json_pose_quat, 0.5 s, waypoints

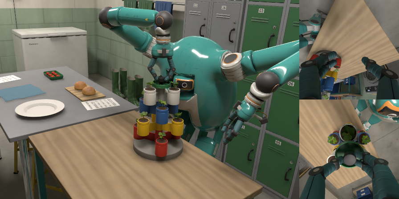R 340 31 338, 0 0 -100, -72 70 0, 23, tips 0 -20 145, 12 20 146, -12 19 146. L 379 365 200, 18 -40 -90, 91 42 0, 61, tips 0 40 146, 12 -39 147, -12 -39 147. Base. Camera 1285 720 675, -73 -58 -35, -63 78 3
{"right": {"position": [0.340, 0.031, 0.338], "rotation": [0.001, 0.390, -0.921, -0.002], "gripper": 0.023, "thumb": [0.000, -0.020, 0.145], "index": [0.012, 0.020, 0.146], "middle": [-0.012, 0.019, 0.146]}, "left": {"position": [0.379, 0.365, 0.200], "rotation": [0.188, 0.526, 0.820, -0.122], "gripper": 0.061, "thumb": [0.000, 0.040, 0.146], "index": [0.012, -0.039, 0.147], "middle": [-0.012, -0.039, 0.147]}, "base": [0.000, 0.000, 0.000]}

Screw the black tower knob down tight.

{"right": {"position": [0.340, 0.030, 0.339], "rotation": [0.001, -0.121, -0.993, -0.002], "gripper": 0.008, "thumb": [0.000, -0.009, 0.141], "index": [0.012, 0.010, 0.143], "middle": [-0.012, 0.012, 0.144]}, "left": {"position": [0.379, 0.365, 0.201], "rotation": [0.190, 0.531, 0.817, -0.120], "gripper": 0.062, "thumb": [0.000, 0.041, 0.146], "middle": [-0.012, -0.040, 0.147]}}
